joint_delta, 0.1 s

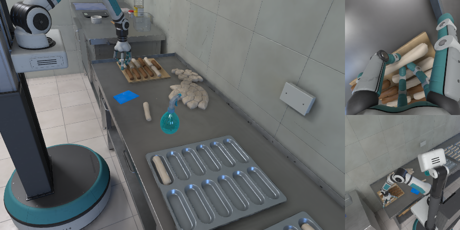R joints -34 51 96 0 34 35, 518 315 791, 0 0 -100, 100 -1 0, 23, tips 0 -19 146, 101 -33 139, 11 16 147, -11 16 147, -104 -34 137. Torso joints 700. Base. Camera 131 -1169 1467, 39 72 -58, 90 -42 8

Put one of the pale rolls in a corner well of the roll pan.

R507472513500514493485t500504498i499500501m498497499r502497499l503501502 B500500500
